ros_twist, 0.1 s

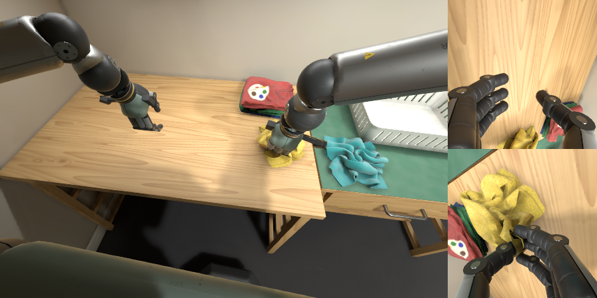R 540 -88 131, 41 2 -91, -89 20 -40, 1, tips 0 -11 144, 23 -3 144, 0 7 148, -23 -4 144. L 548 315 172, 42 -7 -90, 91 1 42, 39, tips 0 29 145, 23 -28 147, 0 -28 147, -23 -28 147. Base. Head 10 52. Camera 129 15 600, 60 11 -79, 17 -99 0

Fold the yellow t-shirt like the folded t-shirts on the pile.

right_twist: {linear: {x: 0.004, y: 0.053, z: 0.176}, angular: {x: 0.06, y: -0.20, z: 0.14}}
right_gripper: {position: 0.000}
right_thumb: {thumb_x: 0.000, thumb_y: 0.000, thumb_z: 0.000}
right_index: {index_x: 0.000, index_y: 0.000, index_z: 0.000}
right_middle: {middle_x: 0.000, middle_y: 0.000, middle_z: 0.000}
right_ring: {ring_x: 0.000, ring_y: 0.000, ring_z: 0.000}
left_twist: {linear: {x: 0.000, y: 0.000, z: 0.000}, angular: {x: 0.00, y: 0.00, z: 0.00}}
left_gripper: {position: 0.040}
left_thumb: {thumb_x: 0.000, thumb_y: 0.000, thumb_z: 0.000}
left_index: {index_x: 0.000, index_y: 0.000, index_z: 0.000}
left_middle: {middle_x: 0.000, middle_y: 0.000, middle_z: 0.000}
left_ring: {ring_x: 0.000, ring_y: 0.000, ring_z: 0.000}
cmd_vel: {linear: {x: 0.000, y: 0.000}, angular: {z: 0.00}}
head: {pan: 0.00, tilt: 0.00}
